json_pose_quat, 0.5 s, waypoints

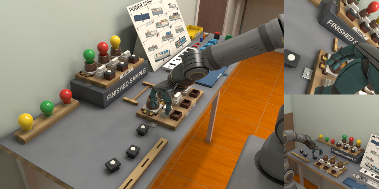R 434 58 76, 0 2 -100, 94 -34 -1, 45, tips 13 11 104, 20 68 105, 6 68 105. Base. Camera 119 680 578, 44 -71 -54, -85 -53 0
{"arm": {"position": [0.434, 0.058, 0.076], "rotation": [0.009, -0.820, -0.572, -0.005], "gripper": 0.045, "thumb": [0.013, 0.011, 0.104], "index": [0.020, 0.068, 0.105], "middle": [0.006, 0.068, 0.105]}, "base": [0.000, 0.000, 0.000]}

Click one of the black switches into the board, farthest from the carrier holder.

{"arm": {"position": [0.438, 0.159, 0.071], "rotation": [0.002, -0.973, -0.231, -0.005], "middle": [0.006, 0.069, 0.105]}}
